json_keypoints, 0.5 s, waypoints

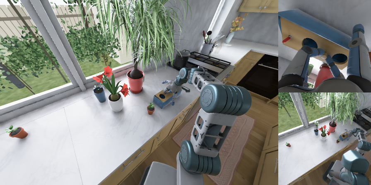R 625 279 1019, 22 33 -92, -75 66 6, 11, tips 0 -15 156, 109 0 150, 0 15 156, -97 0 156. Base. Head 30 43. Camera 12 204 1555, 63 36 -69, 50 -87 0
{"arm": {"points": [598.8, 239.0, 1128.7, 637.0, 268.8, 1017.8, 613.8, 289.2, 1019.7], "thumb": [0.0, -15.2, 155.9], "index": [108.8, 0.0, 150.4], "middle": [0.0, 14.7, 156.3], "ring": [-97.3, 0.0, 156.0]}, "base": [0.0, 0.0, 0.000], "head": [0.520, 0.758]}

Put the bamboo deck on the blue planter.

{"arm": {"points": [598.9, 239.4, 1124.5, 633.0, 272.7, 1013.9, 618.0, 285.9, 1015.1], "thumb": [0.0, -8.5, 152.6], "index": [109.1, 0.0, 150.2], "middle": [0.0, 4.0, 150.4], "ring": [-96.9, 0.0, 156.1]}, "head": [0.513, 0.758]}
